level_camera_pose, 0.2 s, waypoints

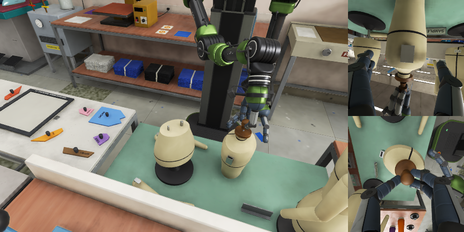R 250 471 517, 1 100 7, 10 -7 99, 17, tips 0 -17 143, 12 18 146, -12 17 145. L 291 575 577, -54 38 -76, 82 0 -58, 126, tips 0 75 145, 12 -74 147, -12 -74 147. Base. Camera 742, 0 65 76, 100 -1 0
R562618379501600507510493599017t500500500i500500500m500500500 L573644394446538424582500442126t500500500i500500500m500500500 B500500500

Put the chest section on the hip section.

R562618379501600507510493599002t500526487i500474488m500475488 L568647388446538424582500442126
